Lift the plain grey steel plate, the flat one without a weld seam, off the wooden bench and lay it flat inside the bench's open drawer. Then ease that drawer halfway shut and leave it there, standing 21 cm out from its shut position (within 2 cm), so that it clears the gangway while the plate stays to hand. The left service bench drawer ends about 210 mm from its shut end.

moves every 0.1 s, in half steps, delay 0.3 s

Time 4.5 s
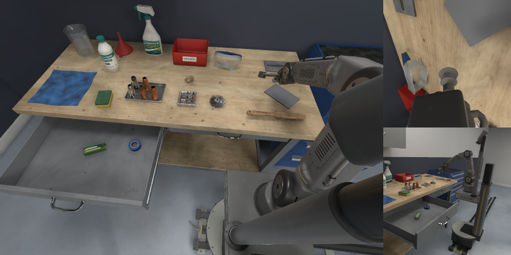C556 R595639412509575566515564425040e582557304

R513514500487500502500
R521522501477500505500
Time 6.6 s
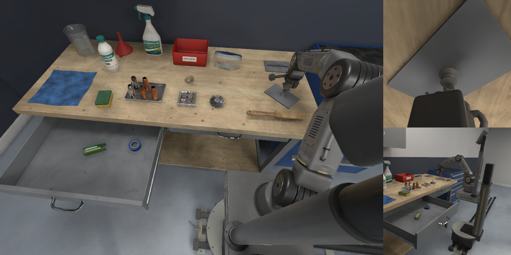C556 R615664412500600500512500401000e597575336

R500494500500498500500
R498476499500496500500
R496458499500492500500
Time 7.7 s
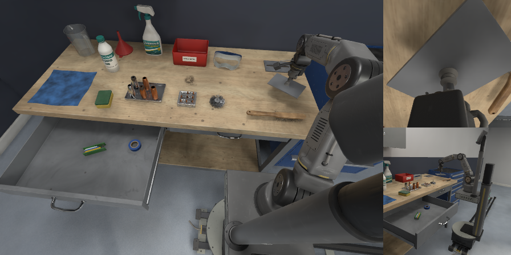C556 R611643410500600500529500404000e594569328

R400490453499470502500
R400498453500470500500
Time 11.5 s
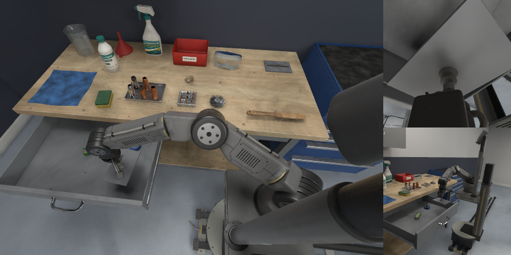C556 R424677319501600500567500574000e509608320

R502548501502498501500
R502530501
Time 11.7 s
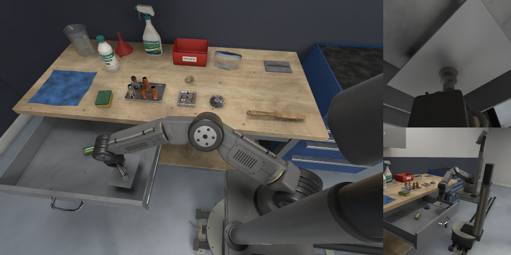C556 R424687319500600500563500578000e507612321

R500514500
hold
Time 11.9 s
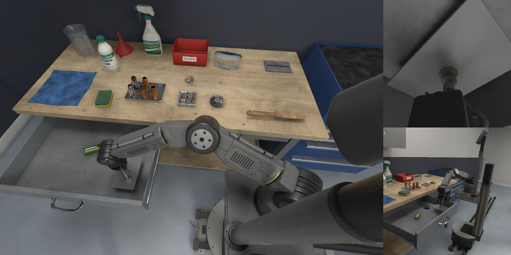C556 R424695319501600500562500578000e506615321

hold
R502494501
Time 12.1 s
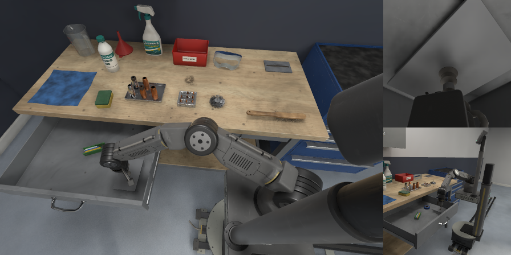C556 R424698319500600500562500579000e506616321

hold
hold
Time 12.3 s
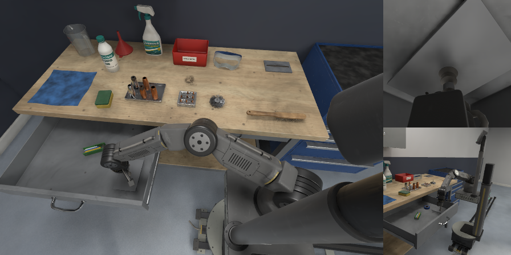C556 R424698319500600500562500579000e506616321

R500500500
R500506500
R500510500
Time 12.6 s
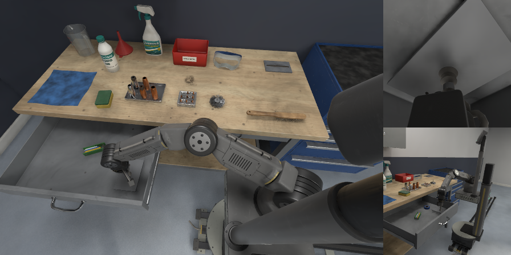C556 R424698319500600500562500579000e506616321

R500510500
R501510498
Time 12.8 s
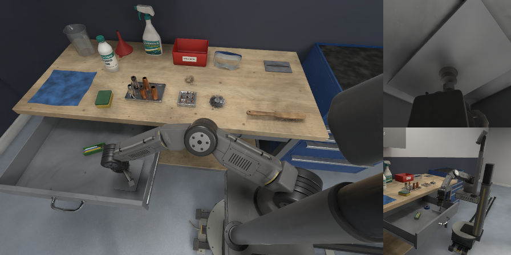C556 R424699319500600500562500579000e506617321

R501510498500500500530
hold
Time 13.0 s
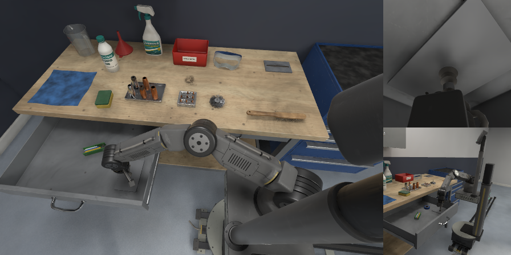C556 R424700319500600500562500579000e505617321

hold
hold
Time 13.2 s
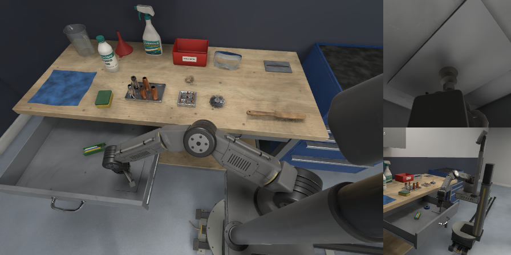C556 R424701319500600500562500579000e505618321

hold
hold
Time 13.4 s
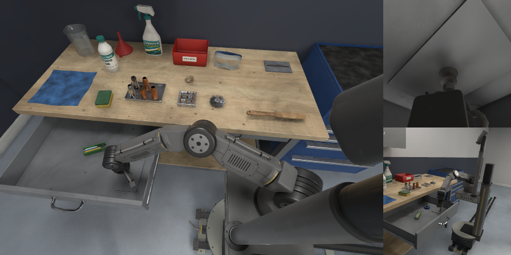C556 R424702319500600500562500579040e505619321

hold
hold
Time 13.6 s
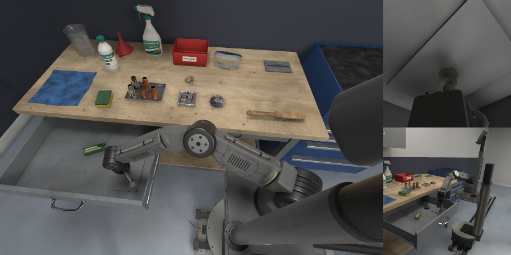C556 R424702319500600500562500579040e505619320

R500490500
R500476500e506492508
R500454500499500502500e514474509
R502436501503500503500e513456500
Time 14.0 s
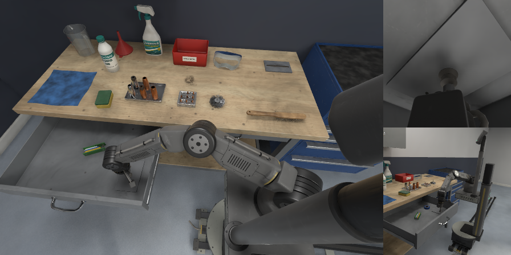C556 R424701319500600500562500579040e505618320

R501416498510498508500e523436495
R499404496515498512500
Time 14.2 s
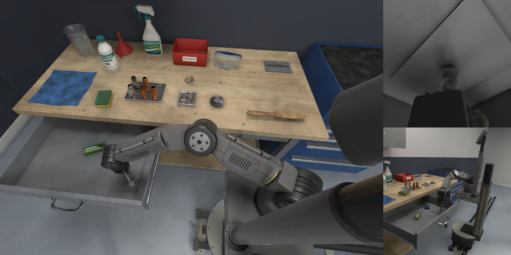C556 R424697319500600500562500579040e506616322

R497404490520498515500
R489414482524498517500
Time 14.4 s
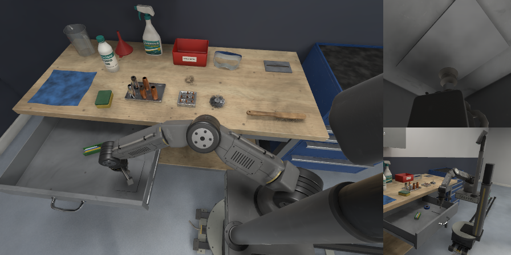C556 R424687319497600504561499579040e509609321

R479432463524498517500
R468454445522498516500
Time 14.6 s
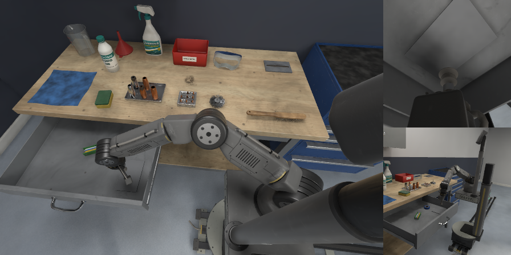C556 R424677318491599511561497579040e512600319

R457476430523496519500
R448490418527496520500
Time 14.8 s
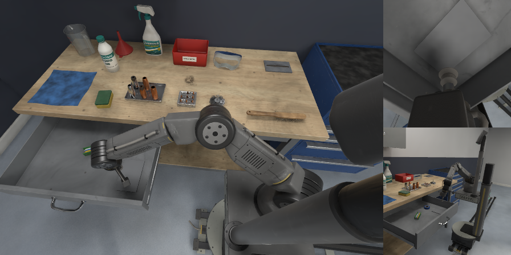C556 R422669314484597520560493580040e513594314

R444498411529498521500e465522422
R446504411529498521500
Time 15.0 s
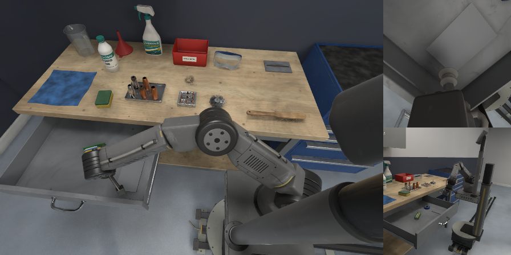C556 R418666307477593528560491580040e511593307

R449510421525498519500
R455520429524498517500
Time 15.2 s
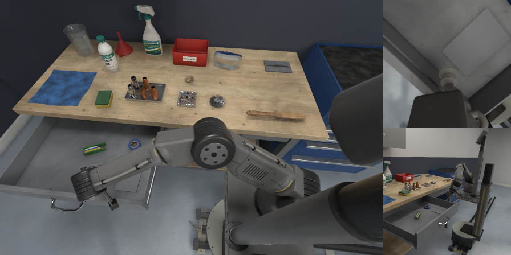C556 R411665297470587538560487579040e507595298

R467540448524498517500
R479558469522496516500
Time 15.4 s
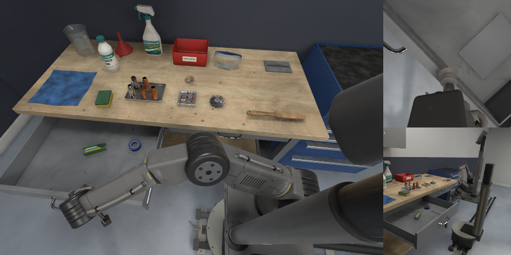C556 R406666288463581546561483578040e503600289

R491568490521496514500
R498568499519498513500
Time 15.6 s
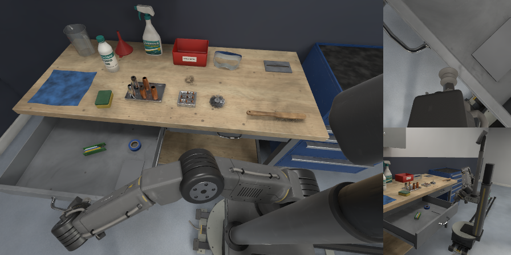C556 R402670281458574553561480577040e501605282

R501552503513500511500
R501532503508500507500
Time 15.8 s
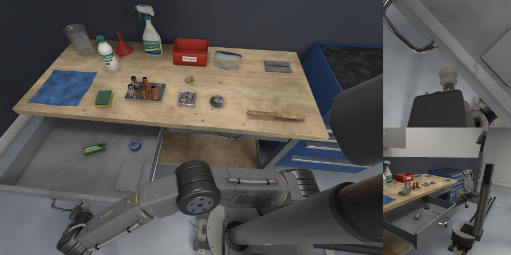C556 R400676280455569556561478576040e500607280

R499514502
hold
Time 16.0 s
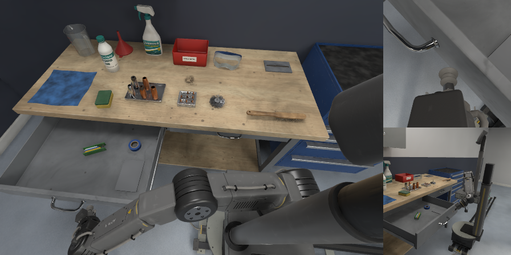C556 R400684280451562561562476575040e498613275

hold
hold
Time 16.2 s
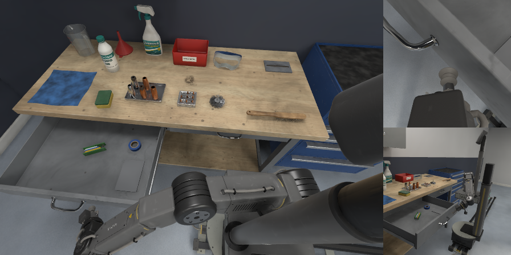C556 R400686280450560562562475574040e498614275

R502500507
R502500513
R501500522
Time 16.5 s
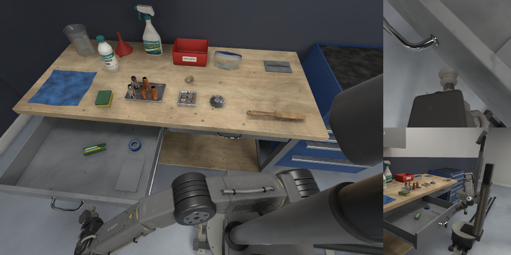C556 R400686280450560562562475574040e498614275

R502500526
R503500528
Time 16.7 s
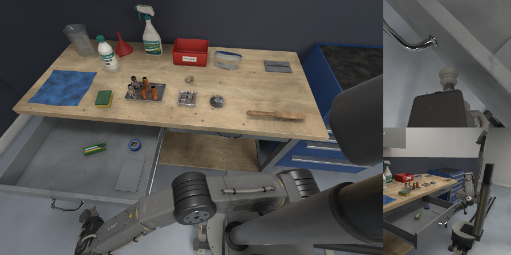C556 R401686282450560562562475574040e498614275

R503498533
R504500544
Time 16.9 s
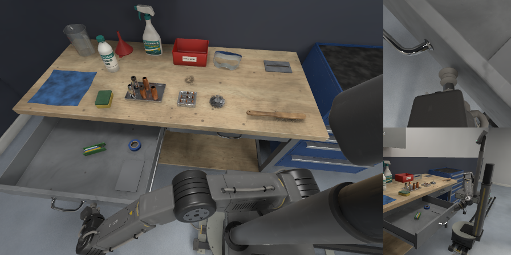C556 R401686284450561562562475574040e498613277

R506500555
R508500562
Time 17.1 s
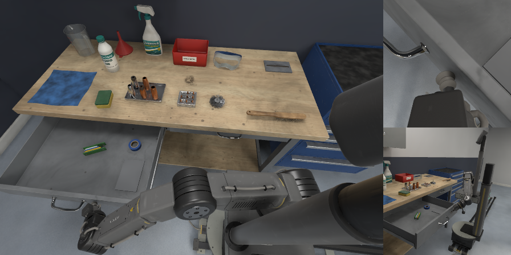C556 R401686287450560562562475574040e498612278

R506502568e504488537
R507500570e505488540
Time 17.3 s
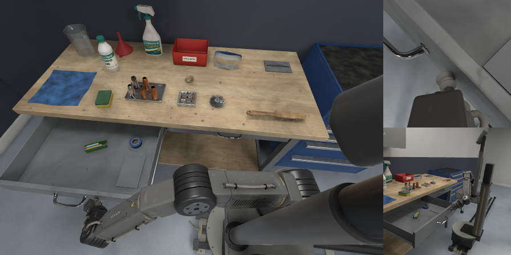C556 R402686292450560562562475574040e499610281

R507500570
R509500573
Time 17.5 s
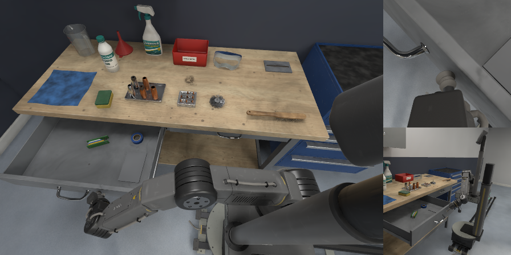C556 R402686299450560562562475574040e499609284

R509500573
R507500570
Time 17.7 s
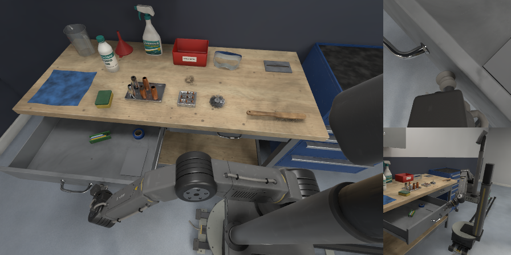C556 R403686306450560562562475574040e500607288

R507502570
R508502568
